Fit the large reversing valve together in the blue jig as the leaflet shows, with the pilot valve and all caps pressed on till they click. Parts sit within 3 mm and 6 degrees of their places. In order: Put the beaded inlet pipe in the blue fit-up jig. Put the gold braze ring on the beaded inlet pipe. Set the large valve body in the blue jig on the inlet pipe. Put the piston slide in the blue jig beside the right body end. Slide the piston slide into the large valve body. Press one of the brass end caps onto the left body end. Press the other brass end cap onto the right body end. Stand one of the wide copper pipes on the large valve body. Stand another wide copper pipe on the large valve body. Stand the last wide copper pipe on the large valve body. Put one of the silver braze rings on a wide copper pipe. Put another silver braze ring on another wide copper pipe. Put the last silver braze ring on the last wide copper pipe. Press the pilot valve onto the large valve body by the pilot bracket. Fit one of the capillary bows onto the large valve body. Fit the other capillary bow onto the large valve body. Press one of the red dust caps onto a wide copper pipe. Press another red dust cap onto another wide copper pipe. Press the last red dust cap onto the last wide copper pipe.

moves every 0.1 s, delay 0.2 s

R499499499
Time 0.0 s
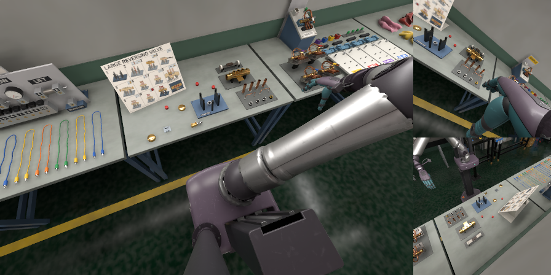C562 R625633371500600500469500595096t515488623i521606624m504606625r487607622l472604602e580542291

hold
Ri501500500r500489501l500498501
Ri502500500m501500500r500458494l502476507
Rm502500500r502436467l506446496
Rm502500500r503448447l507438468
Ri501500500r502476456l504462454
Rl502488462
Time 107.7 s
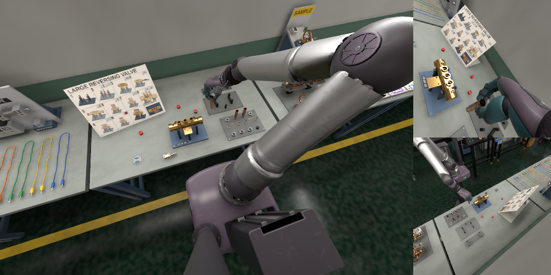C562 R508640376501600500420500560011t515535624i523560625m506561625r490543556l478542551e563535300

R450512480500500501500
R466517486
R482519492
R495515497
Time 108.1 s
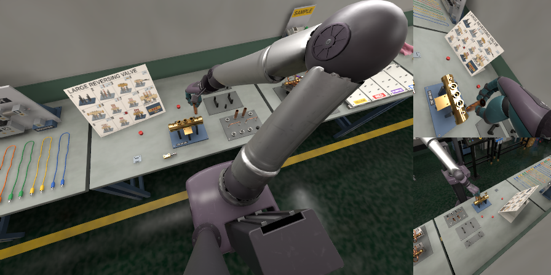C562 R488643368500600500420501560011t515535624i523560625m506561625r490543556l478542551e552532302

hold
R501502499500500500500t500514495m500492496l500500499
hold
hold
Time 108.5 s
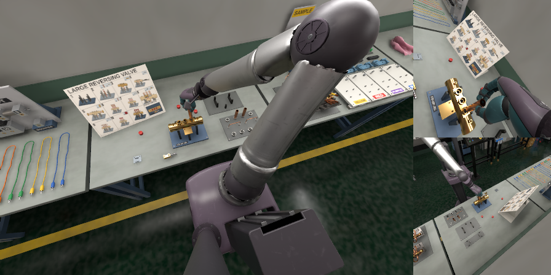C562 R483648366500600499420500561011t515535624i523560625m506561625r490543556l478542551e550533307

R502502498501500502500
R503504498502500504500
R504506497502501504500
R503506498
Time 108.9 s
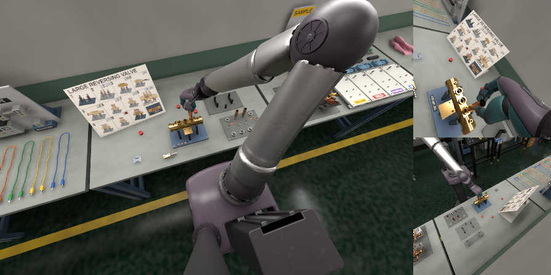C562 R483649366499600500420499560011t515535624i523560625m506561625r490543556l478542551e552534308

R501508498501500501500
R500509499
R500509499
R501508499
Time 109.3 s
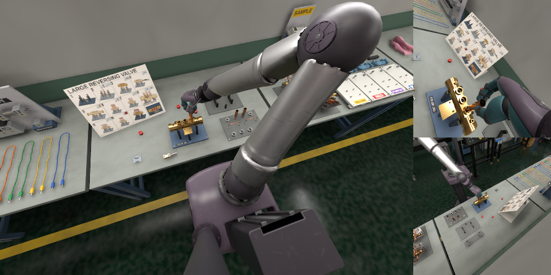C562 R484651365496600501421496561011t515535624i523560625m506561625r490543556l478542551e555536310

R501505499
hold
hold
hold
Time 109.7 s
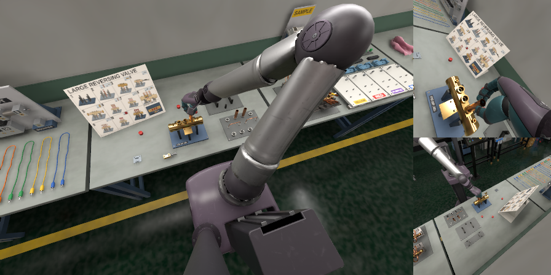C562 R484654365496600502421496561011t515535624i523560625m506561625r490543556l478542551e555538313

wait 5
Rt500507498i500497499m500496499
Rt500501500i500499500m500499500
R501500499t500498500i500502500m500502500
Rt500496500i499504500m500504500
R501500499t500493500i500507500m500506500r500499502l500499501
Rt500493500i500506500m500506500r500497503l501498505
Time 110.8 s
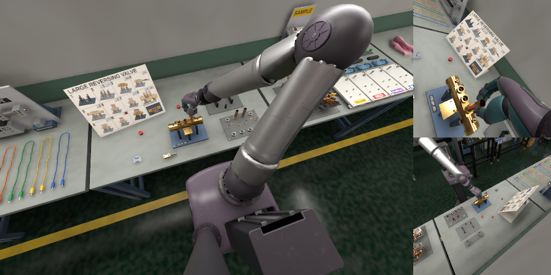C562 R484654365496600502421496561014t515533624i523561625m506562625r490543556l478542551e555538314

Rt500496500i501503500m500502500r500498506l501499504
Rr500499504l501498504
Rl500499504
Rr500500502l500499504
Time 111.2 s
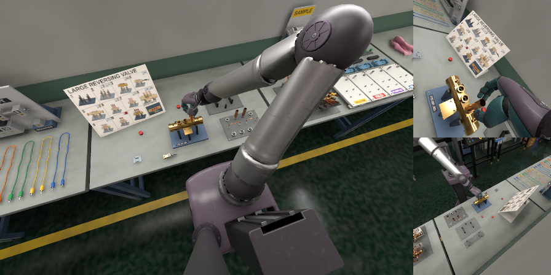C562 R484654365496600502421496561027t515526624i523568625m506568625r490540559l478540554e555538314

Rr500500502l500501503
Rr500500502l501500502
Rr500500502
Rr500500502
